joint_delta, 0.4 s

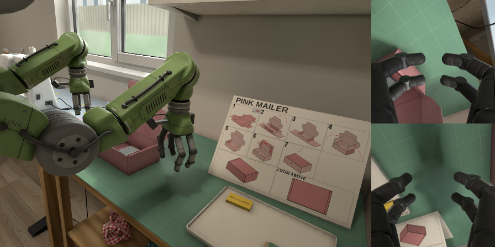R joints 5 -25 68 77 106 165 25, 441 -227 107, 3 1 -100, 26 97 1, 62, tips 19 -39 146, 18 39 147, -18 38 146, -18 -38 146. L joints 4 -44 83 81 62 -152 -60, 404 228 133, 10 3 -99, 48 87 8, 21, tips 19 19 131, 18 -18 130, -18 -19 130, -18 19 130. Torso joints 642. Base. Camera 8 -584 417, 75 57 -33, 63 -77 9

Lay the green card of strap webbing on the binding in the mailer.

R680587427482490504570500t500500500i500501500m500500500r500499500 L499500500500499500501501t500500500i500500500m500500500r500500500 B500500500
